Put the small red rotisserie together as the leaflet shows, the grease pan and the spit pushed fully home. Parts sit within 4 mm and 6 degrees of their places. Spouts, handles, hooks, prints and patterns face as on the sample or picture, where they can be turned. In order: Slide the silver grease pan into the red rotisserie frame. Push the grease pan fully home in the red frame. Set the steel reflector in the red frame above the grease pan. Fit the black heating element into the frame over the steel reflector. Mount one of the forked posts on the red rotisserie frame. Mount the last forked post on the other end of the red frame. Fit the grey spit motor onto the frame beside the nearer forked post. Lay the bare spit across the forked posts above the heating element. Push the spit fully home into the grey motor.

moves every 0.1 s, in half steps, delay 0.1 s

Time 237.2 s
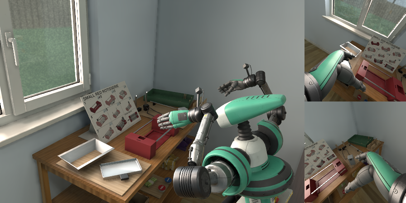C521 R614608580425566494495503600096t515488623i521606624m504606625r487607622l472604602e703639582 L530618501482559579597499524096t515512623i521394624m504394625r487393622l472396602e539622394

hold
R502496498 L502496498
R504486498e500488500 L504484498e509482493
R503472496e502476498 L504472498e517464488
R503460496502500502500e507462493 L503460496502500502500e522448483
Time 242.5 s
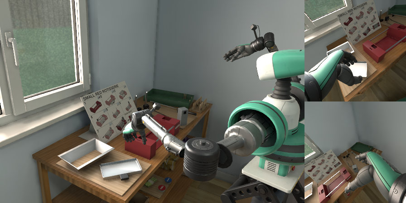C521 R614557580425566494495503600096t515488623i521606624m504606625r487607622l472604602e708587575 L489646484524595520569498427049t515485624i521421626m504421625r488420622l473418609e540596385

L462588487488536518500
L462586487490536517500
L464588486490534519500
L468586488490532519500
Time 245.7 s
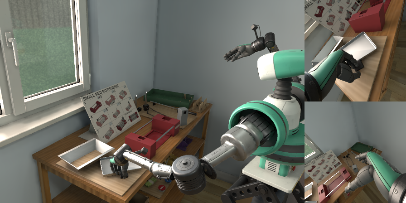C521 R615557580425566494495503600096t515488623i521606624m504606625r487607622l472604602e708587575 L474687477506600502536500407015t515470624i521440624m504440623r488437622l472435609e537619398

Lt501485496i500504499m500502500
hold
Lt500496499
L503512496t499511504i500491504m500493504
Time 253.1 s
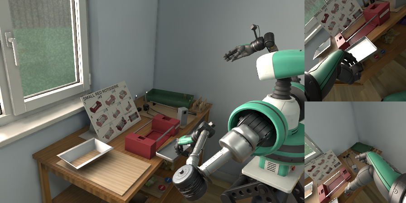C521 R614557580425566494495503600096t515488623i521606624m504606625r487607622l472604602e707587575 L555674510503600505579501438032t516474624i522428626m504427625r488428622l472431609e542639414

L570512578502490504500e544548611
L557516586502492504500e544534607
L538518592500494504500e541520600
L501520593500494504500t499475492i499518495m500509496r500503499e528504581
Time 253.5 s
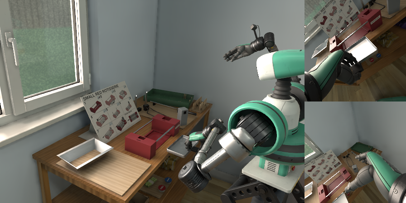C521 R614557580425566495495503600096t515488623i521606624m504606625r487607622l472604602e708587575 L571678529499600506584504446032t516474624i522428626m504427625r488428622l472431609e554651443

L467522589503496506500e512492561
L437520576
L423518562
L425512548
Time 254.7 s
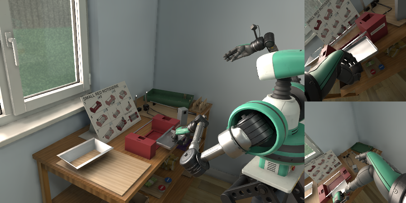C521 R614557580425566494495503600096t515488623i521606624m504606625r487607622l472604602e708587575 L552685553496600507585507448032t515475624i521428625m504428625r488427622l472431609e554648455

L484510502502498502500
L476518503502496502500
L474520503502494502500
L474518505502494502500e496496500
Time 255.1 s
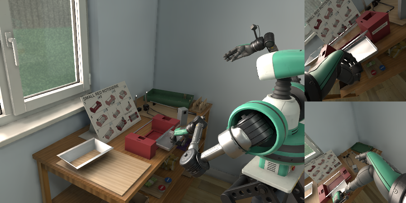C521 R614557580425566494495503600096t515488623i521606624m504606625r487607622l472604602e708587575 L549688554496600507586507449032t515475624i521428625m504428625r487427622l472431609e554648454

L477518507502496502500e494494503
L477514509502498504500
L479514509502500504500
L477510511503500506500
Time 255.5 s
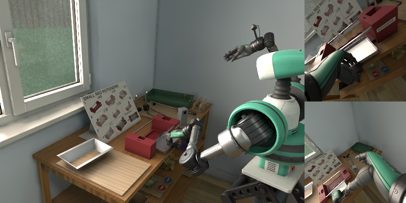C521 R614557580425566494495503600096t515488623i521606624m504606625r487607622l472604602e708587575 L544692555495600508587509452032t515475624i521428625m504428625r487427622l472431609e553647455

L477508513505500507500
L483506510
hold
hold
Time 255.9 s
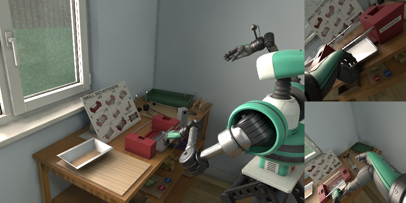C521 R614557580425566494495503600096t515488623i521606624m504606625r487607622l472604602e708587575 L539694557491599510587513452032t515475624i521429625m504428624r487428622l472431609e553647456

L498500500
hold
L500500500t501486497i500508498m500504499r500501500
Lt500499500i500500501m500501500r500501500
L502500500500500502500t500501500i500499500m500499500r500499500l500499500
L502498500502500504500t500501500i500499500m500498500r500498500l500498500
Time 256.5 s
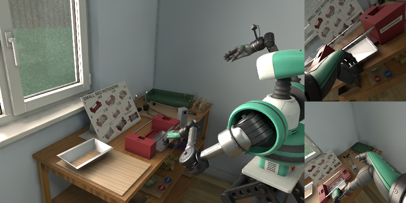C521 R614557580425566494495503600096t515488623i521606624m504606625r487607622l472604602e708587575 L539694557491599511587513452034t515477624i521428626m504428625r487428622l472431609e553647456

L502496498505500509500t500501500i500498500m500498500r500497500l500497500
L503490496508498519500t500502500i500497500m500497500r500497500l500496500
L505486495514498529500t500510500i500492500m500492500r500492500l501490500
L507484495516500532500t500515500i500487500m500486501r500488500l500483500
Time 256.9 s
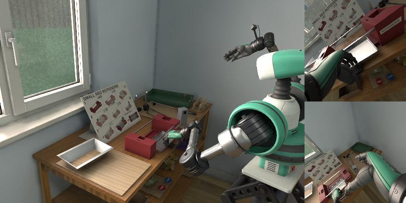C521 R614557580425566494495503600096t515488623i521606624m504606625r487607622l472604602e708587575 L539693557483598514585522453038t515479624i521426626m504425625r487425622l472428609e554647455

L507484495516500534500t500517500i500484500m500486501r500485500l501484499
L507484495516498534500t500517500i500483500m500480500r500484500l500487497
L510486497518498534500t500513500r500488500l500490496e504504498
L508484497519500536500i500494499l499492497
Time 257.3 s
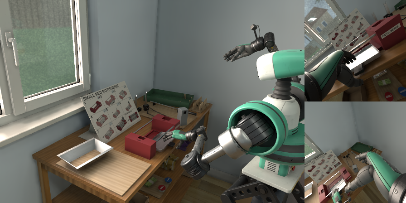C521 R614557580425566494495503600096t515488623i521606624m504606625r487607622l472604602e708587575 L540689557457587526575550458081t514501625i521404626m504406626r487405622l473406608e555650452

L504482498517500536500m500494499
L505488495516500534500i500499500m500498500l500498499
L498488500514498531500m500501500
L483490510511498523500
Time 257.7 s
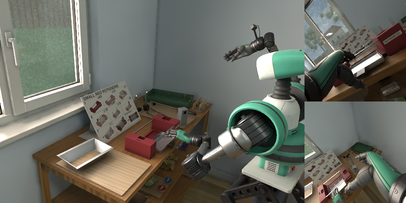C521 R614557580425566494495503600096t515488623i521606624m504606625r487607622l472604602e708587575 L540685556437569536559573465091t514506624i521400625m504398625r487401622l472402605e557651453

L466490520506500513500m500502500
L455494526503500506500
L453494526
L457494526t501499500e490484519
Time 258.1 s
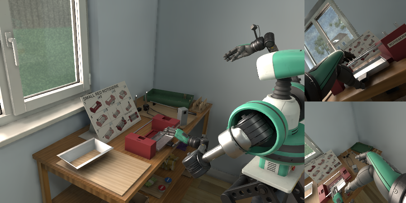C521 R614557580425566494495503600096t515488623i521606624m504606625r487607622l472604602e708587575 L533683561431561538553579468091t514507624i521400626m504400625r487401622l472401605e556649457

L466496520
L475498513
L485500508t500498501
L487498508
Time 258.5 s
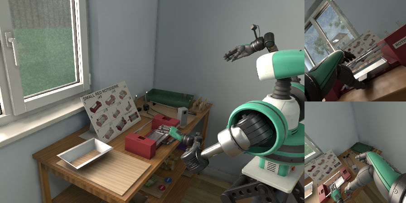C521 R614557580425566494495503600096t515488623i521606624m504606625r487607622l472604602e708587575 L526682564431562538553579468091t515507624i521401626m504401625r487401622l472401605e555647459

L489498507
hold
hold
Lt501496500
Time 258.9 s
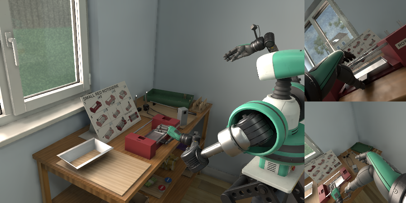C521 R614557580425566494495503600096t515488623i521606624m504606625r487607622l472604602e708587575 L525682566431562538553579468092t515507624i521401626m504401625r487401622l472401605e555646460

hold
L513492490
L541476475t500496501
L556450467t500498501
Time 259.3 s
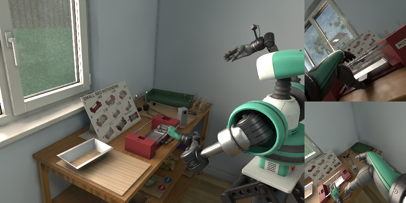C521 R614557580425566494495503600096t515488623i521606624m504606625r487607622l472604602e708587575 L526681564431562538553579468089t516505624i521401626m504401625r487401622l472401605e555647458

L550422468t499501500e479494474
L535402475e474484485
L524392483t500502500e475480493
L513390490t500501500e478478501
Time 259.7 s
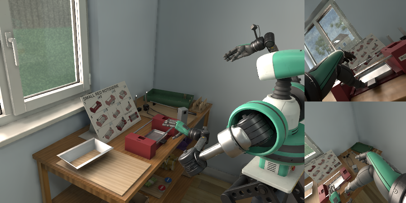C521 R614557580425566494495503600096t515488623i521606624m504606625r487607622l472604602e708587575 L536664559431561538553579468089t515505624i521401626m504401625r487401622l472401605e550645454

L505388495e479476509
L502414498
L502456498
L500488500
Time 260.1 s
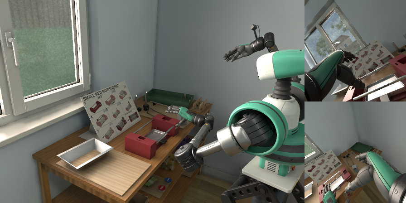C521 R614557580425566494495503600096t515488623i521606624m504606625r487607622l472604602e708587575 L537644558431562538553579468090t515506625i521401626m504401625r487401622l472401605e547641455

hold
hold
B502498501
B506494505
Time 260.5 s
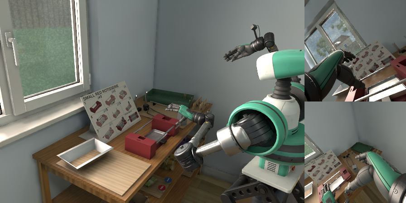C521 R614557580425566494495503600096t515488623i521606624m504606625r487607622l472604602e708587575 L537644558431562538553579469090t515506625i521401626m504401625r487401622l472401605e547641455

B513488510
B520481515
B526474519
B531469523
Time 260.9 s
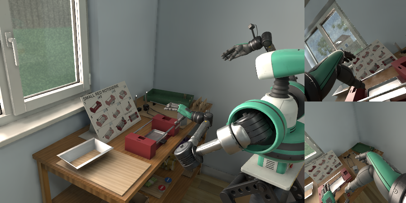C521 R610556586425566492492502600096t515488623i521606624m504606625r487607622l472604602e703587589 L534643562430561536554579471090t515506625i521401626m504401625r487401622l472401605e547641462

B536466527
B540463530
B542461531
B543460531
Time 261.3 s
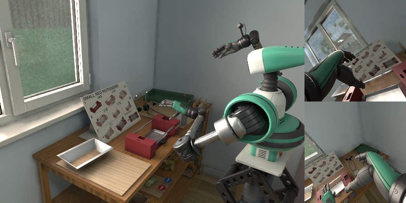C521 R599557606426566486483502599096t515488623i521606624m504606625r487607622l472604602e691587616 L526644576427561530556579475090t515506625i521401626m504401625r487401622l472401605e547641477

B542460531
B540461531
B538464529
B534468525
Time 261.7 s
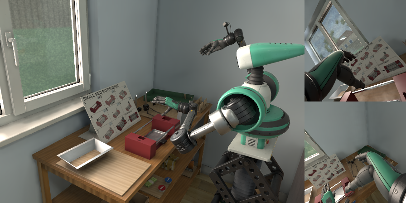C521 R587557624428566480476503597096t515488623i521606624m504606625r487607622l472604602e679587637 L516644588425562524558579479090t515506625i521401626m504401625r487401622l472401605e545641489

B529472521
B523478518
B517484513
B510490508
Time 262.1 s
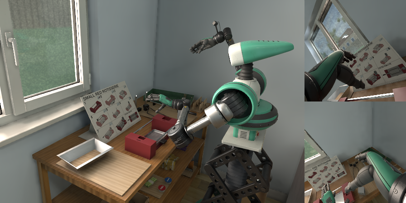C521 R574557639429566475469503595096t515488623i521606624m504606625r487607622l472604602e665587659 L506644598423562518559579483090t515506625i521401626m504401625r487401622l472401605e543641501

hold
hold
hold
hold
